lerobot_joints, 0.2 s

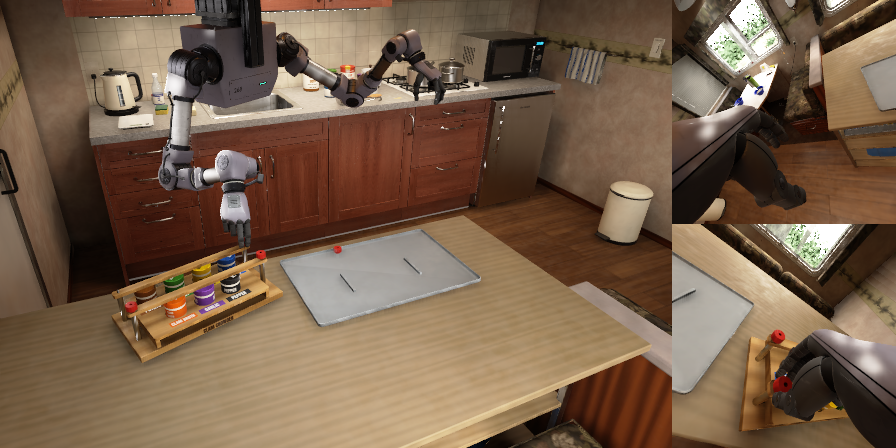R joints -7 17 120 -10 -86 45, 410 -400 962, 0 -1 -100, 75 -66 1, 17, tips 13 30 124, 22 62 125, 5 64 125, -12 43 56, -28 40 50. L joints 34 44 109 45 -101 14, 539 459 1214, 0 0 -100, -100 -1 0, 66, tips 15 -6 125, 24 -88 125, 5 -87 126, -11 -40 66, -27 -38 59. Torso joints 789. Base. Camera 1322 -1231 1673, -51 72 -48, 81 58 1
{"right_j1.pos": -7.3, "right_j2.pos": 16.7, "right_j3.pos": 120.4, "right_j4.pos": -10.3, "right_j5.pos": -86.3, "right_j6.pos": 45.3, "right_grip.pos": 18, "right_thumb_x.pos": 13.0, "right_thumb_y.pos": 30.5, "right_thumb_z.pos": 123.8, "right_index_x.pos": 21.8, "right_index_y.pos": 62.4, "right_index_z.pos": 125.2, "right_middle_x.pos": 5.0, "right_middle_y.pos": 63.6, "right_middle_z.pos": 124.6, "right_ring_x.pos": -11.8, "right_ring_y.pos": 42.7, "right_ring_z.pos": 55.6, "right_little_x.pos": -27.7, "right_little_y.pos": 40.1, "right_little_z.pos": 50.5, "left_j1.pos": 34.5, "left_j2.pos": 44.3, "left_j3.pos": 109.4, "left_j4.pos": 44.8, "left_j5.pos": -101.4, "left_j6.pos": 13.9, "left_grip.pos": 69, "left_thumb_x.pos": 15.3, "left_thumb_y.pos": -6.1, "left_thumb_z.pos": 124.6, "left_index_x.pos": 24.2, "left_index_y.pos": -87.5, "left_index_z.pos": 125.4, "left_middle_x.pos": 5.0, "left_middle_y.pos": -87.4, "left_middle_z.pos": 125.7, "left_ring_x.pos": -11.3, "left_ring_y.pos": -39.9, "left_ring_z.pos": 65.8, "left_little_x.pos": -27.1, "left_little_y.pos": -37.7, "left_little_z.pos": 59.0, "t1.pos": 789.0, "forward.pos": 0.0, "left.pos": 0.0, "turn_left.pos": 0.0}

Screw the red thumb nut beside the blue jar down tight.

{"right_j1.pos": -5.1, "right_j2.pos": 13.0, "right_j3.pos": 118.5, "right_j4.pos": -16.6, "right_j5.pos": -89.8, "right_j6.pos": 49.9, "right_grip.pos": 2, "right_thumb_x.pos": 25.0, "right_thumb_y.pos": 62.2, "right_thumb_z.pos": 109.7, "right_index_x.pos": 20.0, "right_index_y.pos": 44.8, "right_index_z.pos": 118.4, "right_middle_x.pos": 5.0, "right_middle_y.pos": 49.7, "right_middle_z.pos": 118.3, "right_ring_x.pos": -11.5, "right_ring_y.pos": 42.0, "right_ring_z.pos": 56.2, "right_little_x.pos": -27.5, "right_little_y.pos": 40.0, "right_little_z.pos": 50.5, "left_j1.pos": 34.5, "left_j2.pos": 44.3, "left_j3.pos": 109.4, "left_j4.pos": 44.8, "left_j5.pos": -101.5, "left_j6.pos": 13.9, "left_grip.pos": 69, "left_thumb_x.pos": 15.3, "left_thumb_y.pos": -5.9, "left_thumb_z.pos": 124.4, "left_index_x.pos": 24.5, "left_index_y.pos": -88.1, "left_index_z.pos": 125.4, "left_middle_x.pos": 5.0, "left_middle_y.pos": -87.5, "left_middle_z.pos": 124.9, "left_ring_x.pos": -11.6, "left_ring_y.pos": -40.0, "left_ring_z.pos": 65.0, "left_little_x.pos": -27.1, "left_little_y.pos": -37.8, "left_little_z.pos": 59.1, "t1.pos": 789.0, "forward.pos": 0.0, "left.pos": 0.0, "turn_left.pos": 0.0}
